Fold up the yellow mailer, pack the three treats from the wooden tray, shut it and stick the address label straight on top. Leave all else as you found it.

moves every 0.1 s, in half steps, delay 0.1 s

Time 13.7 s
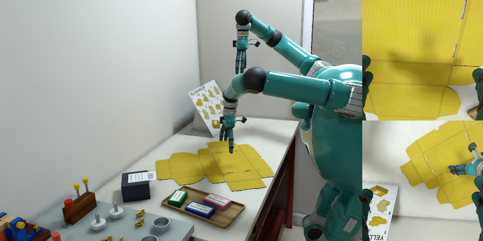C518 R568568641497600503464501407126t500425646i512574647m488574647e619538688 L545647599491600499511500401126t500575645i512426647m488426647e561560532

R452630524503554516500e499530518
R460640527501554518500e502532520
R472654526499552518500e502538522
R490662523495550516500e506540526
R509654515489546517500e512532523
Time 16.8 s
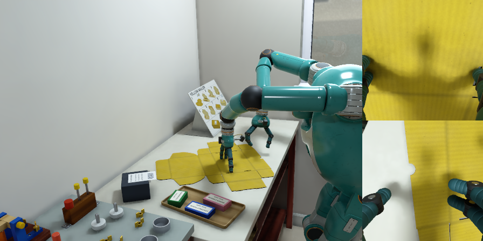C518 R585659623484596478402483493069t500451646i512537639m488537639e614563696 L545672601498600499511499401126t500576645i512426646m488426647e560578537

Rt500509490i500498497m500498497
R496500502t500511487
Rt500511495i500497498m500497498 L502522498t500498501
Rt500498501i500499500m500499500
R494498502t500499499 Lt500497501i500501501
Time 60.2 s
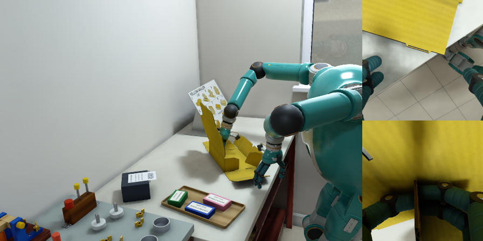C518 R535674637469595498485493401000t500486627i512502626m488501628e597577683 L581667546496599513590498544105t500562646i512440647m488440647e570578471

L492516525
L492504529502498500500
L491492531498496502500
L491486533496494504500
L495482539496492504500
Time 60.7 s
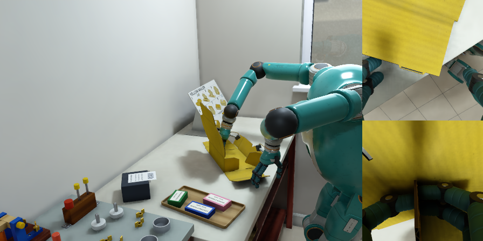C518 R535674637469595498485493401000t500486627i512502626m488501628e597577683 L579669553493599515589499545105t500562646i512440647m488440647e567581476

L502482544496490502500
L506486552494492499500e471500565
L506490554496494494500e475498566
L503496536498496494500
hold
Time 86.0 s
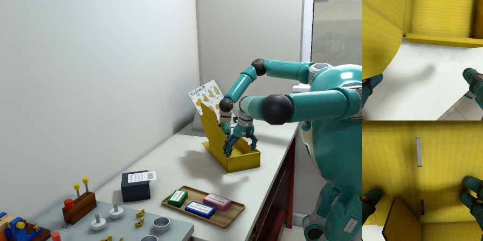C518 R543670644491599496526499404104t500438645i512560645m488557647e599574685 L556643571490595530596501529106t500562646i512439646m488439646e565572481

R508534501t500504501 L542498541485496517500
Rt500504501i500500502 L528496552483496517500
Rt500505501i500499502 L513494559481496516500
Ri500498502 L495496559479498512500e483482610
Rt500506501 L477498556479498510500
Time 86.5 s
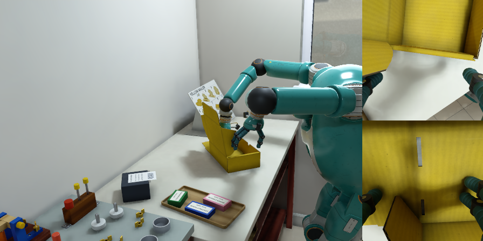C518 R543670644490599496526499404104t500438645i512561646m488557647e599574685 L564642583475596516593518532106t500562646i512439646m488439646e559570500

Rt500507501i500497502 L464500551478500506500
L458500548480500502500
Rt500508502i500495503 L456500548482502499500
L458506548484502499500
Rt500509502i500494503 L459510542486502497500i500498500
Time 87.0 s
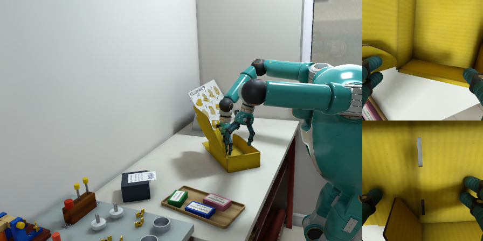C518 R543670644490599496526499404104t500439645i512561646m488557647e599574685 L555642595473596498592527529105t500562646i512441647m488439646e558568523

Ri500493503 L460514531492500497500
Rt500510502 L461516519496500498500
Ri500491503 L463520509i500497500
L470518504i500499500
Rt500511501i500490502 L484512501
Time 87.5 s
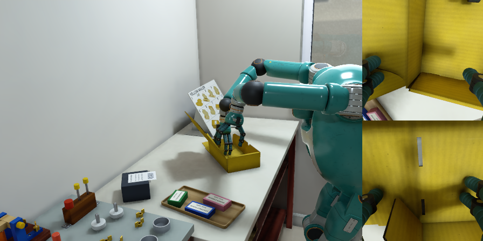C518 R543670644490599496526499404103t500439646i512561646m488557647e599574685 L546646601474596492592527528105t500562645i512439647m488441647e559572533

Ri500490502 Li500501500m500497500
Rt500511501i500489503
Rt500512501i500489503 L504504504m500496500e500494502
Ri500488503 L521500510502502496500e502492506
L539498515501504492500m500496500
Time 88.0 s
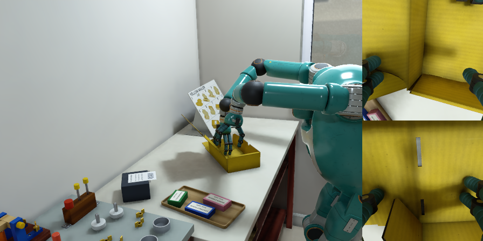C518 R543670644490599496526499403101t500441645i512561646m488557647e599574685 L546646601474596492592527528105t500562645i512439647m488439647e560572533

Ri500487503 L550496518501504490500
Ri500486503 L552496518503504490500
L552494518503502492500
Ri500485503 L550494518501502492500m500501500
L546496516501502492500m500502500
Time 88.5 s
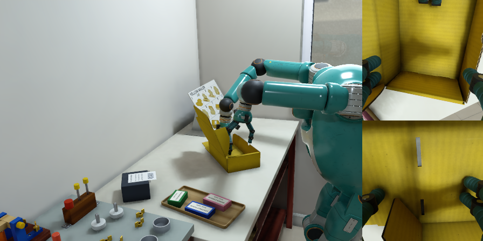C518 R543670643490599496526499403100t500442645i512560646m488557647e599573685 L560645606480598495595520525107t500562645i512439647m488437647e560571536

Ri500485503 L533496513501502494500
Ri500484503
L502502502m500501500
Ri500483503
hold
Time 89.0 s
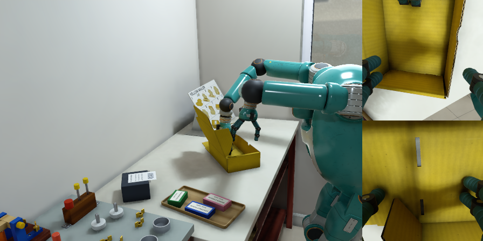C518 R543670643490599496526499403100t500442645i512560646m488557647e599573685 L566644608483599496595517524106t500562645i512439647m488439647e561571538

Ri500483503
Ri500482503 L496502500500502498500t500497500i500503500m500503500
L498506494498516498500t500488500i500511500m500511500
L499510486496534498500i500511500m500512500e495496484
Ri500481504 L501512482496544496500t500491500i500511500m500512500
L500510480496546496500t500495500i500511496m500512496
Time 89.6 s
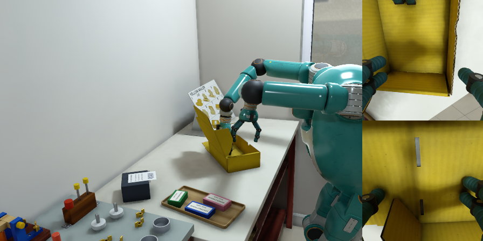C518 R543670643490599496526499403100t500441645i512559646m488557647e599573685 L567645606484599497598516512088t500553646i512447647m488447647e560571536

L499512482494548497500t500496500i500512492m500512491
Ri500481503 L499512482494548497500t500495500i500513487m500513486
Rt500509502 L501512482494546495500t500493495i500512487m500511487
Rt500508502 L499512482494546495500t500491492i500511491m500510492
L499512482494548495500t500491489i500503496m500503497
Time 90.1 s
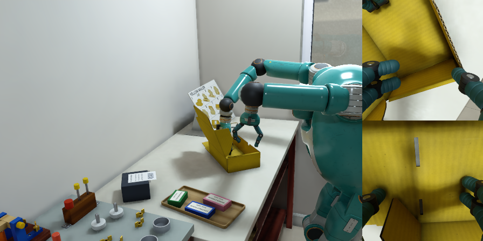C518 R543670643491599496526498404098t500443646i512558647m488557647e599574685 L567647601486599499594513469061t500545645i512467635m488467634e559572530

R506536505 L499512482496548496500t500488488i500503499m500504500e496498480
L499512482496546496500t500490491i500502500m500502500
Rt500508501i500482502 L501512482494546497500t500493496i500501500m500501500
R507534507t500507501 L501512484494548497500t500502504i500504499m500503499
L501512484494548497500t500507504i500501500m500501500
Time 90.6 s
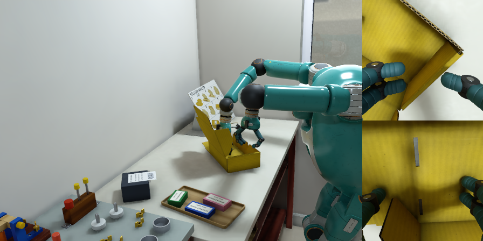C518 R543670643491599496526499404098t500442646i512558647m488557647e599573685 L568650595489599500572507431039t500529630i512473631m488473631e558573525

Ri500482502 L499512482494548495500t500500499
Rt500507501 L498512480496546494500t500497496
Rt500507500 L501512482496544496500
L501512484496540496500
L499508490496526498500t500497500
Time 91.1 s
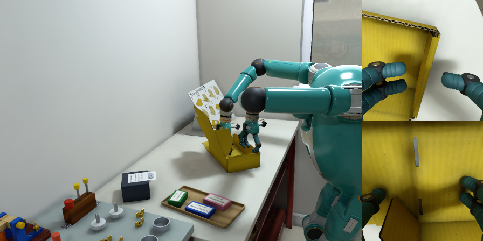C518 R543670643490599496526499404098t500442646i512557647m488557647e599573685 L569653590493600499536502407039t500530630i512474631m488474631e557574520

L498504496t500498500
Rt500506501
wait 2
R505534508t500505501
hold
Ri500483502 L498504504
hold
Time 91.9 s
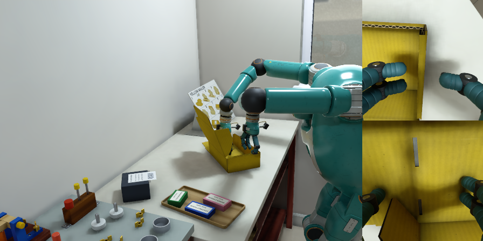C518 R543670643491599496526498404098t500442645i512557647m488557647e599574685 L569653589493600499525500403037t500528630i512474631m488474631e557575519

hold
hold
R507520509t500510500i500487500m500493499 L498512502t500495500i500505500m500505500e500500502
R505504512t500513500m500489500 L498524502e500506504
R501472514504500500500m500489500 L498530502i500505500m500505500
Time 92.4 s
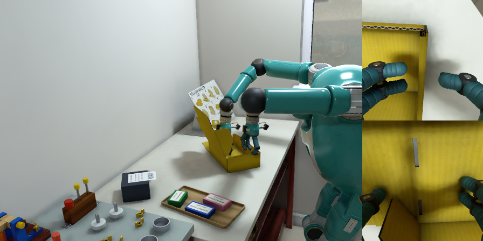C518 R544670643491600496526499403092t500445646i512555646m488554647e599573685 L569655589493600499525500403033t500526630i512476631m488476631e557575520

R496438518500500498500i500487495m500488494 L500532500t500497500i500505500m500505500
R485424535491500491500t500503499i500488488m500488490 L500532498i500505500m500505500
R477438556485500485500t500503497i500487485m500487485 L500534498t500497500i500505500m500505500
R475458560483500483500t500506493i500494491m500493491 L500536500t500497500i500505500m500505500
R480474550487500485500t500508489i500497494m500497493 L500534502t500496500i500505500m500505500
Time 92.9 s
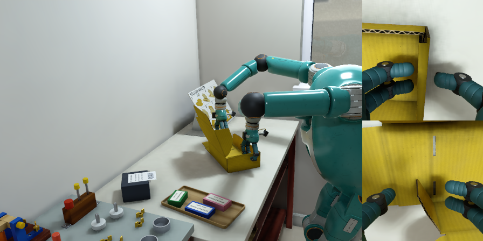C518 R540654652498599489526490404060t500456644i512533634m488533635e603569689 L569663589493600499525500403021t500521630i512483631m488483631e557579521

R488488527491500493500t500511488i500501500m500501500 L500532500t500496500i500505500m500505500
Rt500512496i500496498m500496499 L500532498t500496500i500505500m500505500
Rt500497502i500499499m500498499 L502532498t500496500i500505500m500505500
Rt500498499 L502528500t500495500i500500499m500501500
Rt500499495 L502518500t500495500i500499500m500499500
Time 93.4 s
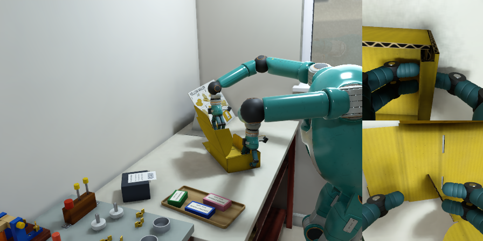C518 R538651657503599484525484405046t500467635i512530631m488530631e604570690 L569671589493600499526500403009t500516630i512490631m488490631e557585522

Rt500503496i500498499m500499499 Lt500498498i500502499m500502499
Rt500506499i500494498m500495498 Lt500494495i500507497m500508496
Rt500500499i500500501m500501500 Lt500489492i500512494m500513493
Rt500500499i500502501 Lt500488492i500511494m500512493
Lt500487492i500511495m500512494
R502502500 L502500498
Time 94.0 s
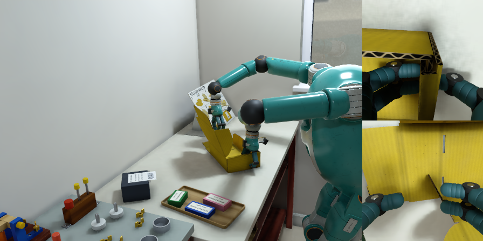C518 R538652657503599484525484405044t500469630i512529631m488530630e604570690 L569672589493600499526500403004t500513629i512492629m488492630e558586522

R504500500
Li500511494
hold
hold
L493502483500508500500
L483502467500514500500
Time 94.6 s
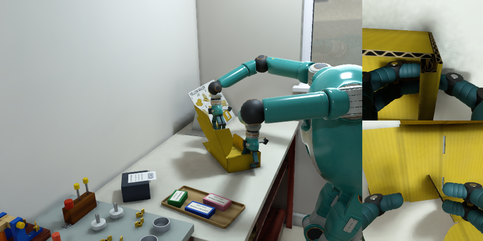C518 R539651657503599484525484405045t500469630i512530631m488530630e604570690 L569672589493600499526500403004t500513629i512492630m488492630e558586522

L479502462500518498500
L477502462498518498500
L479502462498518500500e501484464
R504502502500502498500 L479500462500518500500
R527502508500518498500e519484514 L477500460500518500500
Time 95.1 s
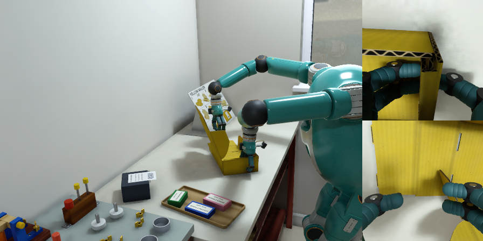C518 R539651657503599484525484405045t500469630i512530631m488530630e604570690 L564672580494600500511500401004t500513629i512492630m488492630e557584512

R551506516500534498500 L479504460500516500500
R561510529500540500500 L481502465500516500500
R555524538498538498500 L483506469498514500500
R535544531498524498500 L489514483498508500500
R512554521 L493524491
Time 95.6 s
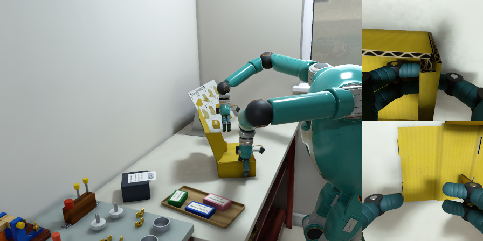C518 R550654663500599483498483401045t500469630i512530631m488530630e614567697 L558672571494600501495501400004t500513629i512492630m488492630e558582502

R499538510 L495524492
hold
L495522492
hold
hold
hold
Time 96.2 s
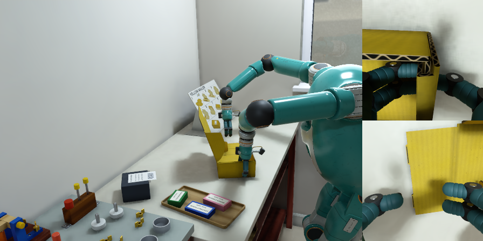C518 R552662666500598483495483402045t500469630i512530631m488530630e615570698 L558673571493600501494501400004t500513627i512491629m488491629e558582502

R496498498
R494496499
hold
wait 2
L500526496
L508534499
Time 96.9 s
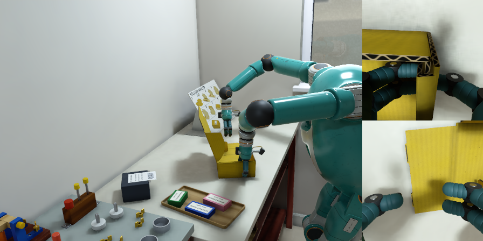C518 R552661666499598483495483402045t500469630i512530631m488530630e615570698 L558673571493600501494501400004t500513627i512491629m488491629e558582502

R496500500 L510534501
hold
hold
R500504500
R498524500 L508524499
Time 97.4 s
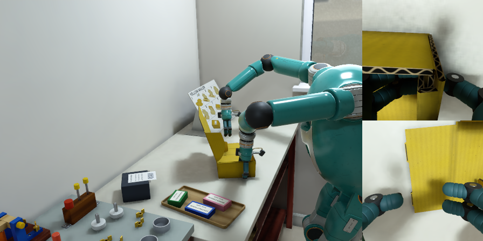C518 R551661666500598483495483402045t500469630i512530631m488530630e615570698 L558675571493600501495500400004t500513627i512491629m488492629e558583503

R498544500500498500500e485516493 L508528499
R498546498 L508530499
R498538496
R498532496
R498530494
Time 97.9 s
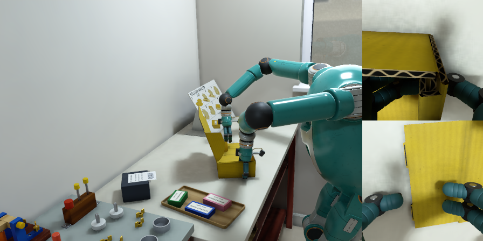C518 R551671665500599483496483402045t500469630i512530631m488530630e612574697 L558675571493600501495501400004t500514627i512492627m488492629e558584503

R498518494 L510528499
L510530499
hold
hold
R499502492t500499501
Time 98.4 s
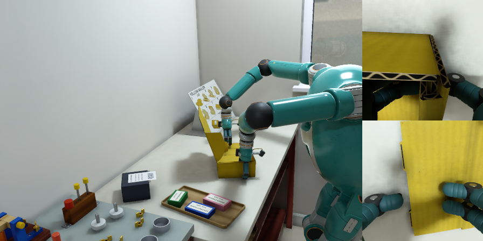C518 R551674664499599483496483402044t500469629i512530631m488530630e611577696 L558675571493600501495501400004t500514627i512493626m488493629e558584503

R499500484 L508530497
R498500480
R499500482
R496502480
R498502478
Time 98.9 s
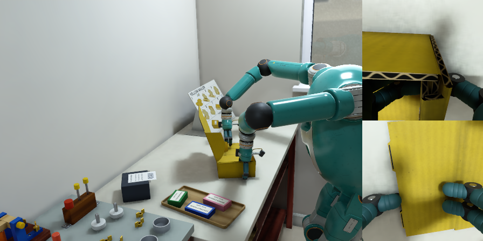C518 R551673661499599484495484401048t500466630i512530631m488530630e610576695 L558676571493600501495500400004t500514627i512493626m488493628e558584503

Rt500504500 L508530497
R499504486t500507500
Rt500509499
Rt500510499
R499504486t500511499
R498502480t500512498
R498500476t500513498
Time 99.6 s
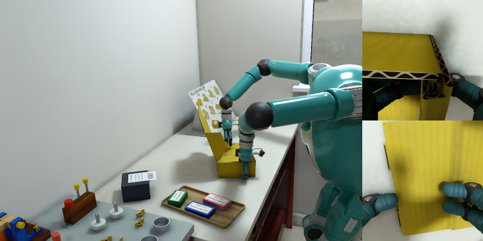C518 R551673660499599484495484401051t500463631i512530631m488530630e609576695 L558676571494600501495500400004t500514627i512493626m488494628e558584503

R498492474t500514497
R498482474t500515497
R496472472t500517495
R497466468t500519494e498478494
R497466464t500521493
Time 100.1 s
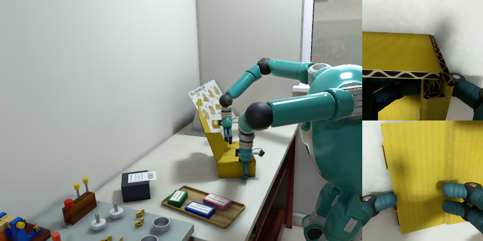C518 R551669659500599485495485401053t500460633i512530631m488530630e610574695 L558676571494600501495500400004t500514627i512493626m488494628e558584503

R497470460t500522493 L508530497
R496476454t500523492 L508532499
R496478450t500524492
R496484446t500523492
R496492448
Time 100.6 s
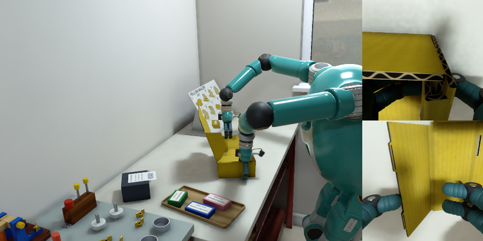C518 R551660654499599485495485401041t500473625i512530631m488530630e610569694 L558676571494600501495501400003t500515627i512494625m488495627e558584503

R496502472 L508532495
Rt500499503
R498502498t500495505
Rt500491506
Rt500489507
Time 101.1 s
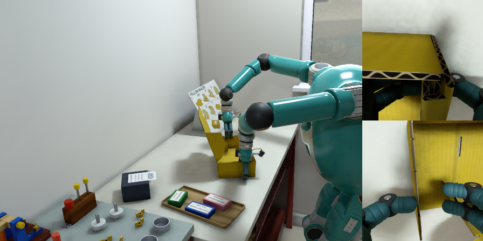C518 R550659649499599483496483402029t500484622i512530631m488530630e608568693 L558676571494600502495501400003t500515627i512494625m488494627e558584503

Rt500488507
Rt500487507
Rt500487507
Rt500488507
Rt500490507
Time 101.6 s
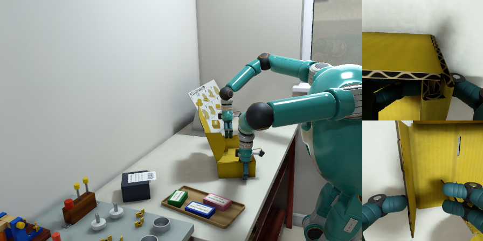C518 R550658649499599483496483401041t500473625i512530631m488530630e608568693 L558676571494600502495501400003t500515627i512494625m488495627e558584503

hold
hold
Rt500497505
Rt500498505
R500508506t500494511i500508509m500508509
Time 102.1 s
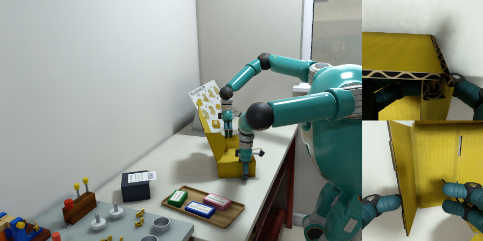C518 R550657649499599484495484401047t500467627i512530631m488530630e608567693 L558676571494600502495501400003t500515627i512494625m488495627e558584503

R500488526t500485520i500512515m500512515
R501474534498506498500t500472519i500518513m500518513
R502470522504520498500t500474510i500519508m500519508
R504476504510534497500t500488501i500514503m500514503e504470496
R505490488512544495500t500497498e489474485
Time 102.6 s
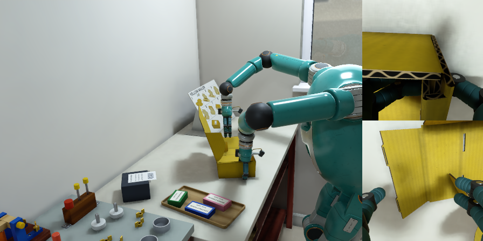C518 R551652655499599486486486402097t500438648i512552646m488552646e612565695 L558676571494600502495501400003t500515627i512494625m488495627e558584503

R504496480512550495500t500502498e484478481
R504498480512552495500t500503499
R506500481512552495500t500503499i500501500
R507504483510552495500
R509504489508554497500 L508534495
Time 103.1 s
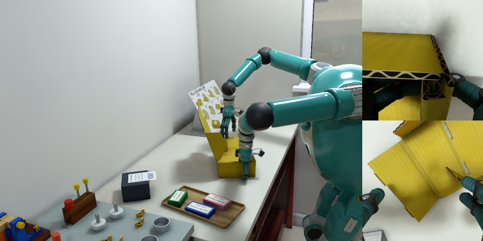C518 R553651650499600498443498418099t500441646i512557647m488557647e608559691 L558676571494600502495501400003t500515627i512494625m488495627e558584503

R512504495504554498500e498488494
R518508501500554498500e504488500
R525514506500554500500
R529516510500554500500
R531520511500554500500
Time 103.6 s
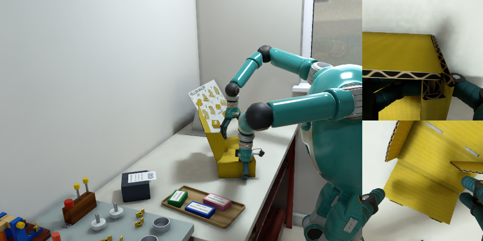C518 R558652650500600501410500455099t500442645i512557647m488557647e608557690 L558676571495600502495501400003t500515627i512494625m488495627e558584503

R529524512500554498500
R525526510500554500500
R516526505500554500500e502504504
R506524498500554500500e492502495
R495520484500550500500e481504486
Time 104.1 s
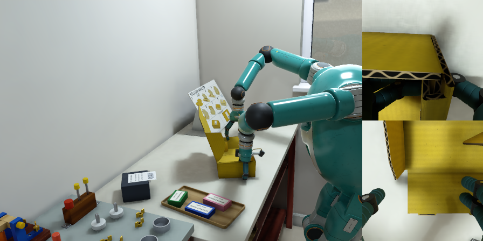C518 R565658652500600501400500504099t500442645i512557647m488557647e611558693 L558676571494600502495501400003t500515627i512494625m488495627e558584503

R482516473500540500500e472508478
R467512469498524500500e466510473
R451508470498506498500
R447506468500494498500
R452502458500488500500
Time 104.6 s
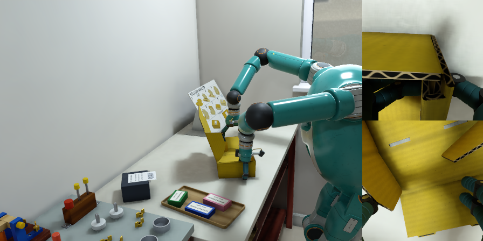C518 R557661645501600500404501527099t500441645i512557647m488557647e604560687 L558676571495600502495501400003t500515627i512494625m488495627e558584503

R465500447500484502500
R479500440500482500500
R491502435500480500500
R494502432500480500500e470500458
R494502430498480502500e472498456
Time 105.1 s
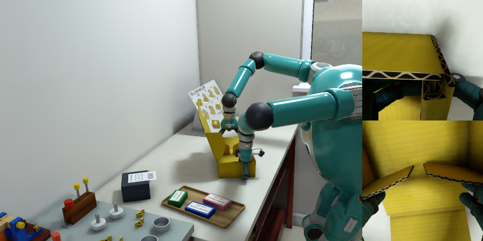C518 R551661631501600501401500512098t500442645i512557647m488557647e595563677 L558676571495600501495501400003t500515627i512494625m488495627e558584503

R492502430498482504500
R491502435500484506500
R489502441501484508500t500499500
R486502455499486510500i500502499
R490500477
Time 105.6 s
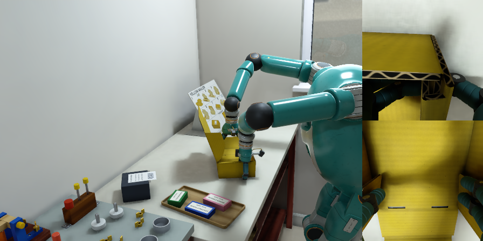C518 R549661614495600500400495496097t500442646i512557647m488554647e588563666 L558676571495600502495501400003t500515627i512494625m488495627e558584503

R501502494500498498500m500505499
R516502499501500490500m500507499
R522502498501500486500m500507499
hold
R502492500
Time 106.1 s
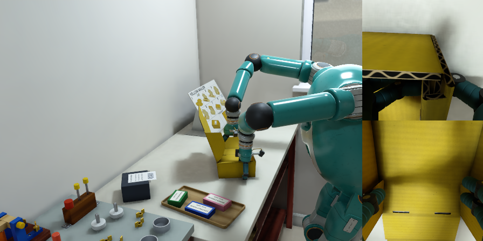C518 R552661612500600500400500494098t500443646i512558646m488559646e587564665 L558676571495600502495501400003t500515627i512494625m488495627e558584503

R496470500t500497500
R492450501e508468501
R490446501t500497500m500501500
R492458501t500498499m500499500
R496480500t500500499m500498500
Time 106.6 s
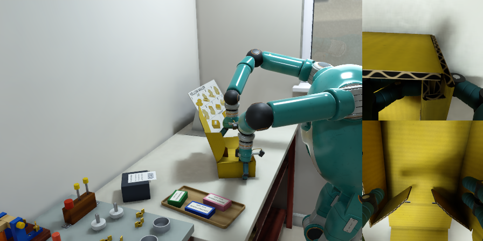C518 R551651612500600500400500494102t500440646i512558646m488560646e589558665 L558676571495600502495501400003t500515627i512494625m488495627e558584503

hold
Rt500501500
hold
hold
hold
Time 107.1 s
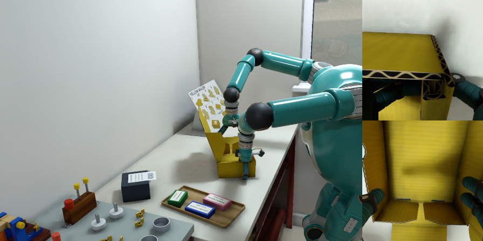C518 R551650612500600500400500494100t500441645i512558646m488558646e590557666 L558676571495600502495501400003t500515627i512494625m488495627e558584503

R498504500
hold
hold
hold
R506496528500504500500t500497500i500503500m500502500
R515490559500506500500
